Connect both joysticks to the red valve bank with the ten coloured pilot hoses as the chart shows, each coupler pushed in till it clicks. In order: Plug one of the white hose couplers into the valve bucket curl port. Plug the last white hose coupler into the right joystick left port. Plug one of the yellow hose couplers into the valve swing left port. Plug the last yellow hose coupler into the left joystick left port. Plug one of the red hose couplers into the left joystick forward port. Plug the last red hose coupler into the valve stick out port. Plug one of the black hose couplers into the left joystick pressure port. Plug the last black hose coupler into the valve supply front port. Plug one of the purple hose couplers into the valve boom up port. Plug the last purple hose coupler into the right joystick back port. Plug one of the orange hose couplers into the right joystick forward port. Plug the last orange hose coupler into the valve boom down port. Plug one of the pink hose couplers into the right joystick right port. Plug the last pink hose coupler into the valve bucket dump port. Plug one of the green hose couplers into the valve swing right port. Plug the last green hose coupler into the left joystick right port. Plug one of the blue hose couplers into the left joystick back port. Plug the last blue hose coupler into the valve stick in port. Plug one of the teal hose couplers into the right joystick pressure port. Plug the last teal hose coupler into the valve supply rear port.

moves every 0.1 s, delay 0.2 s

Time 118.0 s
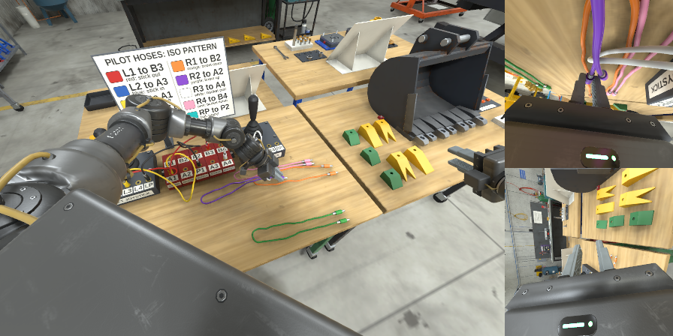C553 R628596337503544590542581459027e654557217 L527664364562579498503500600013e431580354 E525553

L538491475500517500500
L535492478500513500500
L529493482500509500500
L518495489500505500500
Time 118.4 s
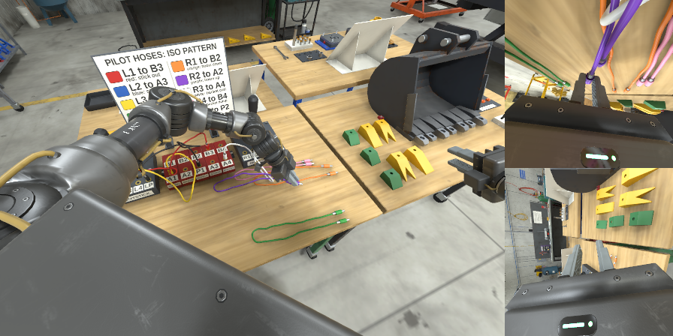C553 R628596337503544590542581459027e654557217 L542659354559579481531500595013e447576355 E525553

hold
hold
hold
L500499500
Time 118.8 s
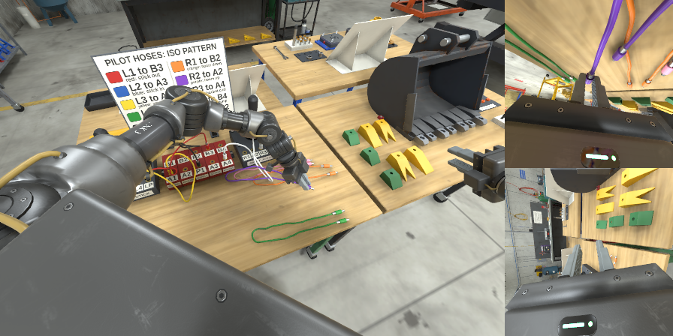C553 R628596337503544590542581459027e653557217 L550658350556579476539500592013e455576355 E525553

hold
L505504499500498500500
L511512498500494500500
L516519496500491500500
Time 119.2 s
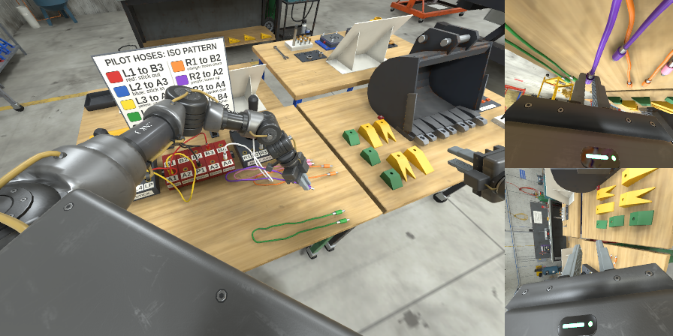C553 R628596337503544590542581459027e654557217 L550658350557579476539500592013e455576355 E525553

L518523497500489500500
L515521497500491500500e513516492
L510517498
L505509498
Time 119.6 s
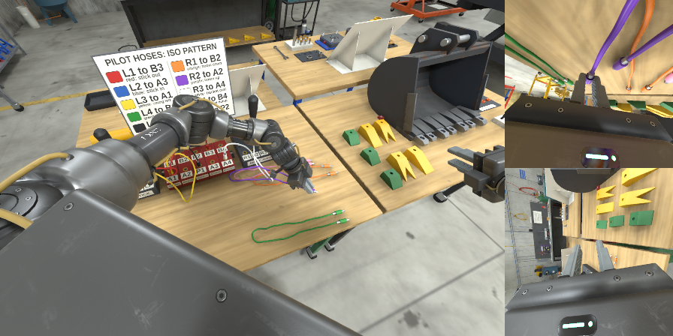C553 R628596337503544590542581459027e654557217 L555664349559579481530501595013e459581352 E525553

L502506499
L501503500500500500514
hold
L500500500
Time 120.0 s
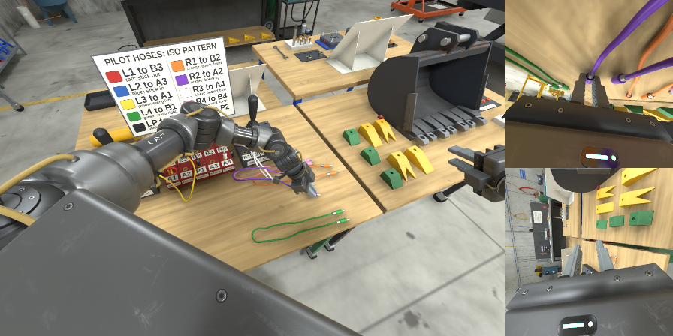C553 R628596337503544590542581459027e654557217 L558668348560579484526500597013e462584350 E525553

hold
L500495500
L499487500
L498479503
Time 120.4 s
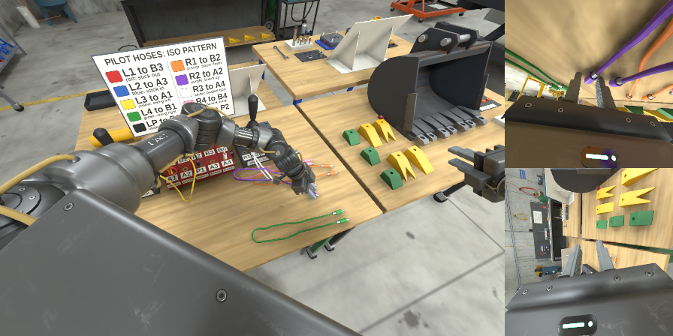C553 R628596337503544590542581459027e654557217 L558669348559579484526501597027e462584350 E525553

L494475509
L491478516500501499500
L488486521499503497500
L487493523499504495500
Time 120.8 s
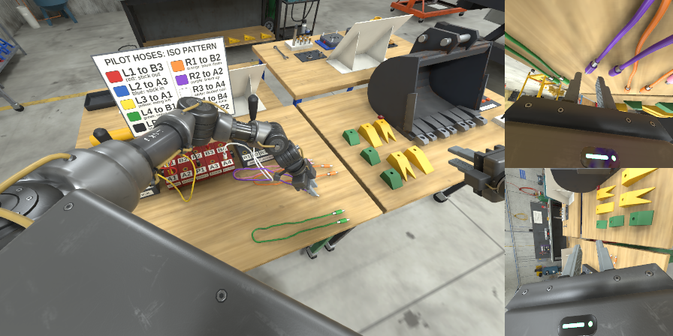C553 R628596337503544590542581459027e654557217 L558662350560579484526500597027e460581352 E525553

L487497524498504495500
L489498519499504496500
hold
hold
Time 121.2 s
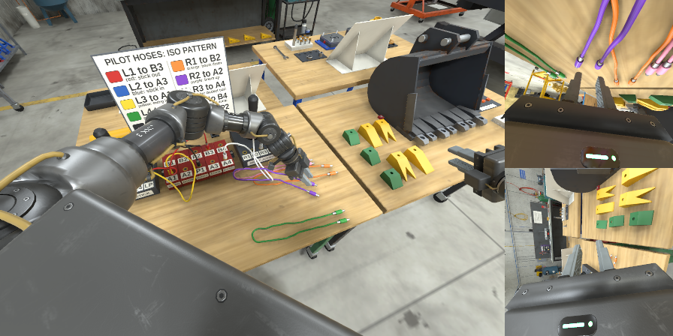C553 R628596337503544590542581459027e654557217 L554658357562576481529500596027e455578354 E525553

hold
L500500500
hold
hold
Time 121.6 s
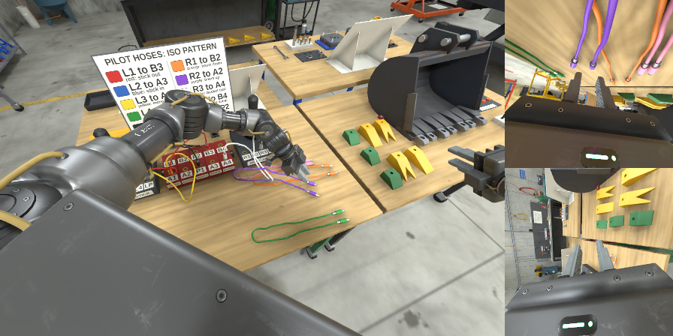C553 R628596337503544590542581459027e654557217 L551658361563574479532500595027e454578354 E525553

hold
hold
hold
L507503499501497504496
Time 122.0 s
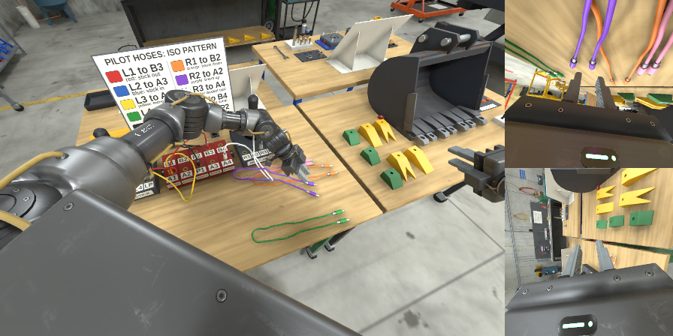C553 R628596337503544590542581459027e654557217 L551658361564574479532500595027e454578354 E525553

L514507498503495508500
L519509497505493510500
L517509498505493509500e529494495
L509512499503496506500
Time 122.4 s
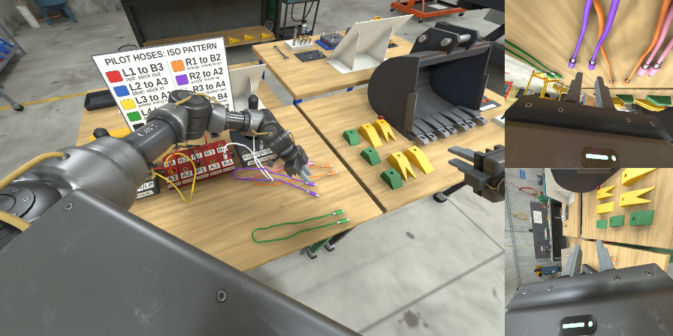C553 R628596337503544590542581459027e654557217 L554659360561577482529500596023e459578353 E525553

L501515502502498503500
L496517502
L496514501
L497511500
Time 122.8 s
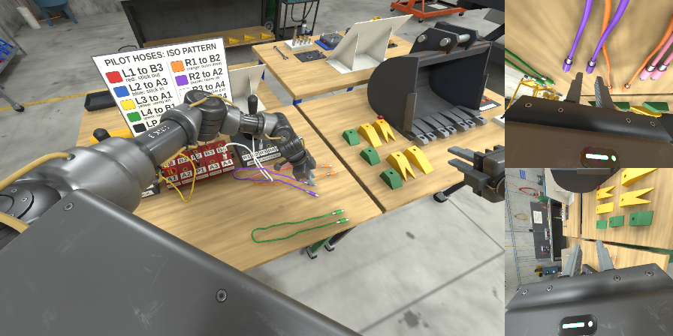C553 R628596337503544590542581459027e653557217 L558664360554583489523498597023e466578352 E525553

L498507500
L500503500
hold
hold
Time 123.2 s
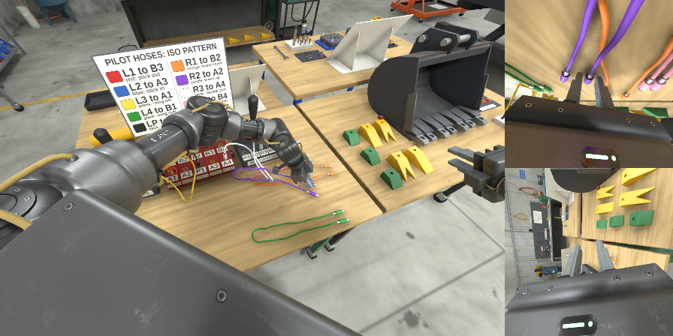C553 R628596337503544590542581459027e654557217 L557668360554583489523498597023e466580350 E525553

L500500501500500500477
hold
L500500500
hold
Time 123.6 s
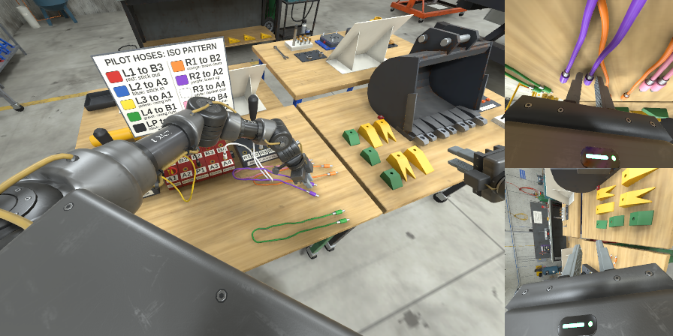C553 R628596337503544590542581459027e654557217 L557669360554583489523498597022e467581350 E525553

hold
hold
L499493500
L499486499
L494476498503503499500
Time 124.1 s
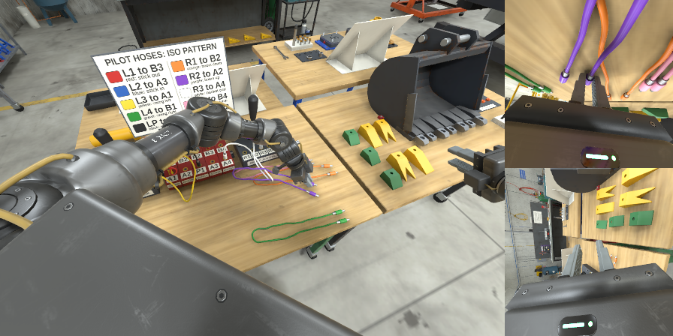C553 R628596337503544590542581459027e654557217 L557669360554583489523498597013e467581350 E525553

L486471494506506498500
L472468490512511495500
L461467485517515493500
L449465481523518493500e435475512
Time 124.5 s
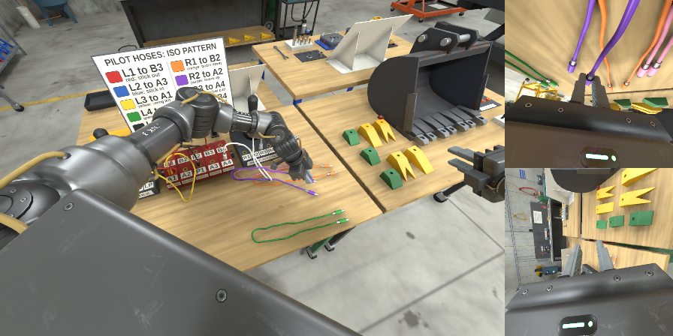C553 R628596337503544590542581459027e653557217 L553659359555583492527492596013e461576353 E525553

L444462479526519493500e433473507
L440462479529520495500
L438464481530520497500
L436466485532519499500
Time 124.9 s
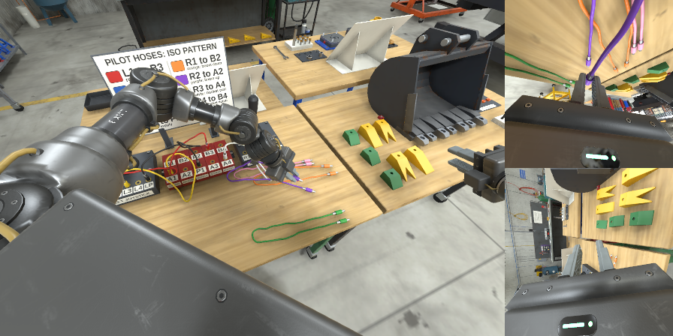C553 R628596337503544590542581459027e654557217 L534646352562579503546460579013e438567358 E525553

L434469489532517502500
L431473494533516504500
L427478498534516507500e423493464
L426485503533514510500e421498455
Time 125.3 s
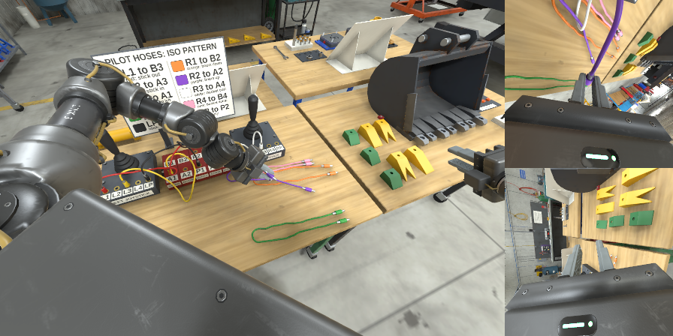C553 R628596337503544590542581459027e654557217 L509632346565574521562434543013e410560354 E525553

L425489509533513513500
L423495515532511516500
L422498519531510518500
L423502522528509521500
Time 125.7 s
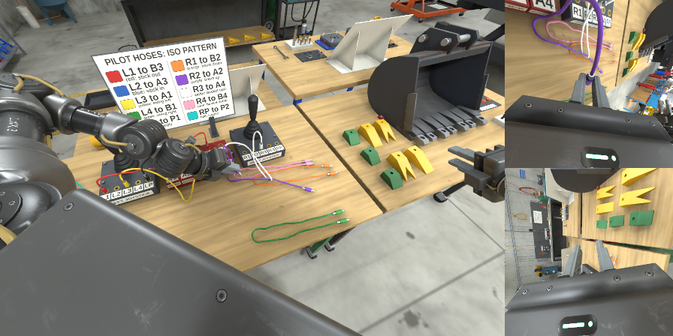C553 R628596337503544590542581459027e654557217 L481626348560569540576434500013e381558337 E525553

L424504524526509523500
L427507526524508524500
L430511527522507524500
L442520525517505522500
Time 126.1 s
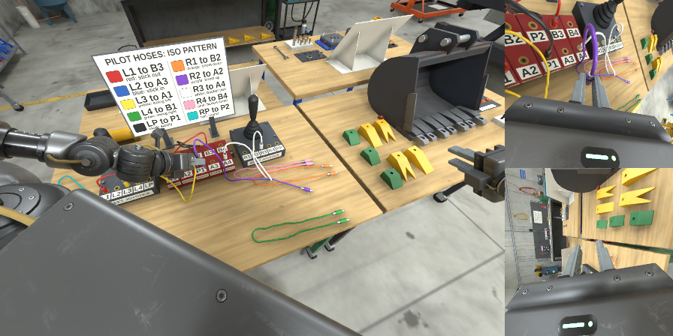C553 R628596337503544590542581459027e654557217 L451627356547566558588463471013e360555313 E525553

L455530524513503518500
L476539521508502512500
L491542519
L501535513501500502500
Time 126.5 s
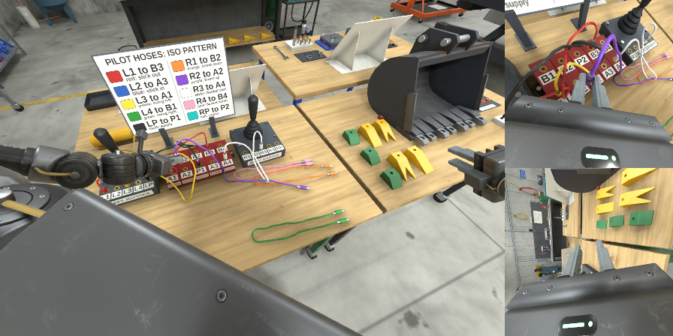C553 R628596337503544590542581459027e654557217 L430636365534564569592495460013e355552305 E525553

L503524508
L502512502
hold
hold
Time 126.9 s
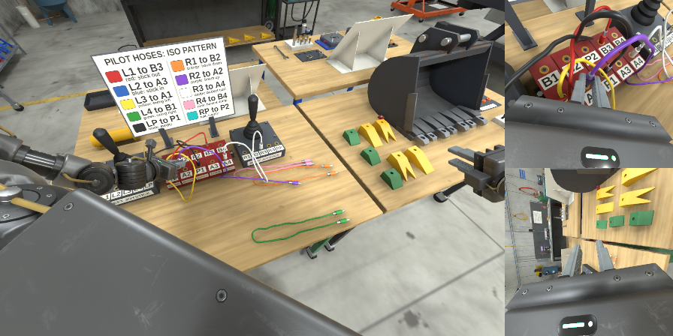C553 R628596337503544590542581459027e654557217 L429648370532563571591499460013e360559313 E525553

hold
hold
hold
hold
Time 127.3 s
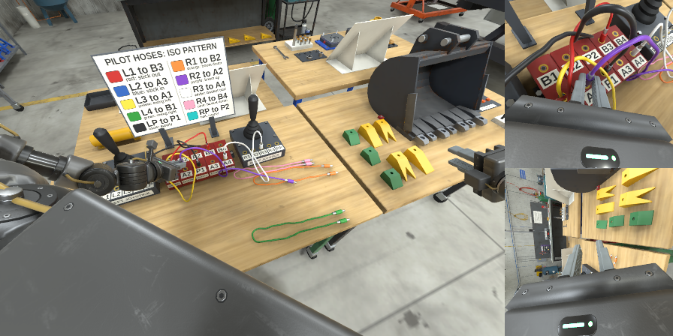C553 R628596337503544590542581459027e654557217 L429649370532563571592499460013e361560314 E525553

hold
L500503501501500501500e503501505
L500507502502501501500e506504508
L500510502e506506508
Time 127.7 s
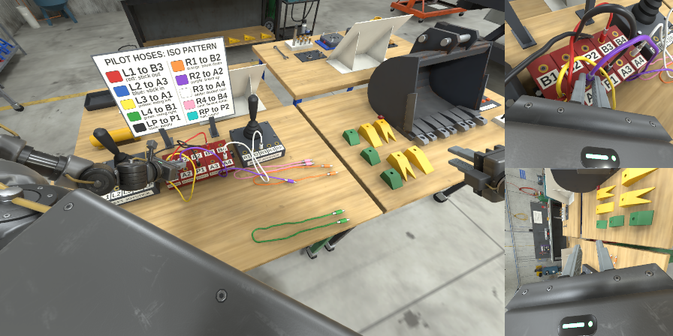C553 R628596337503544590542581459027e654557217 L429649370532563571592499460013e361560314 E525553

L500511501e504506505
L500511500499500501500e504507504
L499511499e503506503
L498513499498500502500
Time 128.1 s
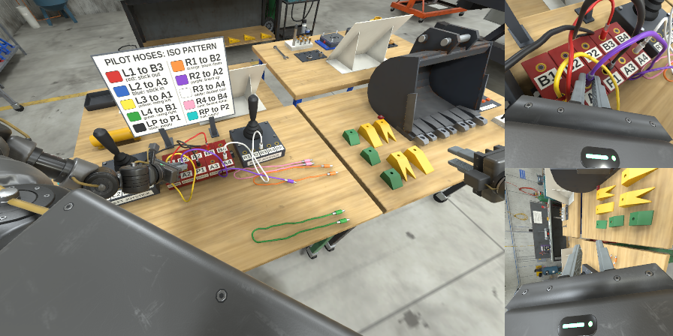C553 R628596337503544590542581459027e654557217 L430652370532562571591500459013e363562316 E525553

L498514499
L498515499497500502500
L498516499
hold
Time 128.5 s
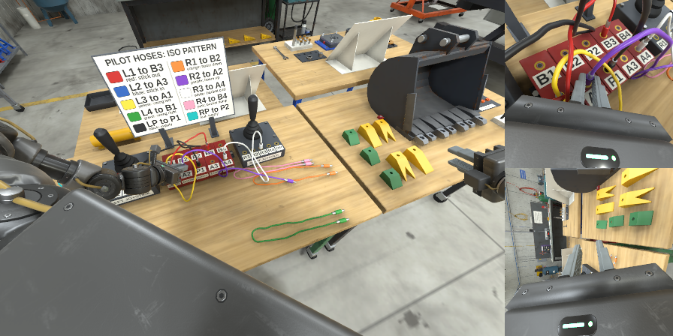C553 R628596337503544590542581459027e653557218 L429654371531562572591501459013e363564318 E525553

hold
L498507499498500501500
L499503500499500500500
hold
L499502500
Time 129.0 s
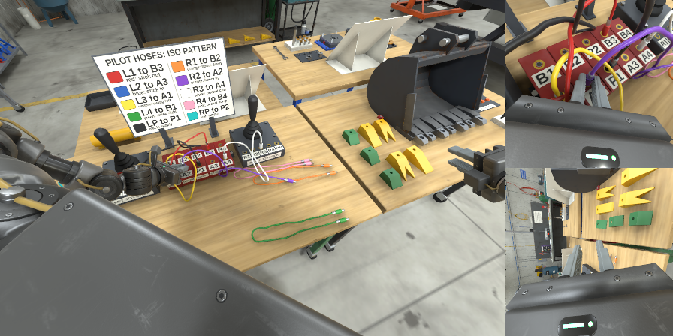C553 R628596337503544590542581459027e653557218 L429655371531562572591501459013e364565318 E525553

hold
hold
hold
L500500500500500500500
hold
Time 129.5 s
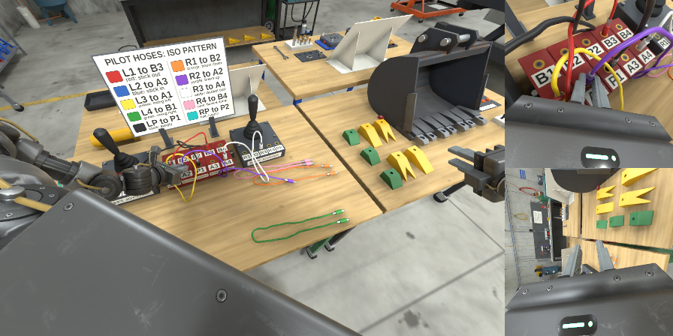C553 R628596337503544590542581459027e654557217 L430655371531562572591501459013e364565317 E525553

hold
hold
L500500500500500500510
hold
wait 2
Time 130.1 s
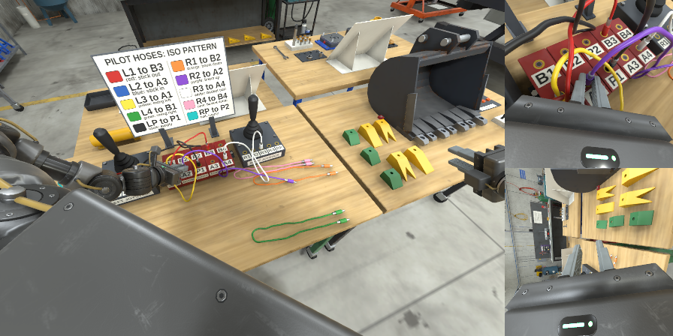C553 R628596337503544590542581459027e654557217 L430655370532562572591501459013e364565317 E525553

L498499498
L496495493499500500500
L492487485499500500504
L488474475
